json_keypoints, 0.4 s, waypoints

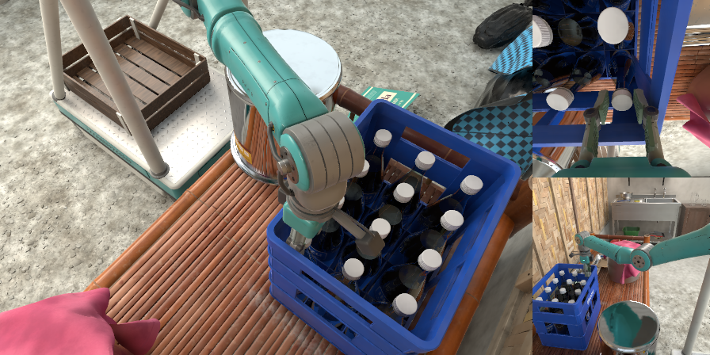R 991 -367 324, 0 0 -100, 0 -100 0, 37. Camera 1088 -578 867, -34 41 -85, 79 62 -2
{"arm": {"points": [990.9, -367.0, 443.8, 990.9, -338.3, 323.8, 990.8, -395.5, 323.7]}}

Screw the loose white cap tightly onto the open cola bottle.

{"arm": {"points": [991.7, -365.0, 457.7, 992.9, -337.9, 337.5, 992.8, -394.3, 338.0]}}
